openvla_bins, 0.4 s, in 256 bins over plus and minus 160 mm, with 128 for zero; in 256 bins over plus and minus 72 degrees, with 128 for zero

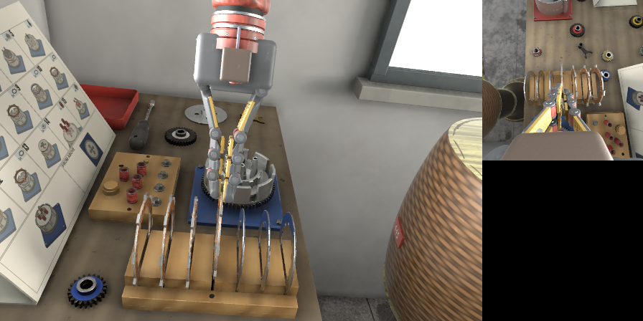R -24 30 476, -11 98 18, -99 -9 -8, 2. Base. Camera 1256, 12 -83 -55

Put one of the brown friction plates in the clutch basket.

130 85 138 123 136 127 0 128 128 128
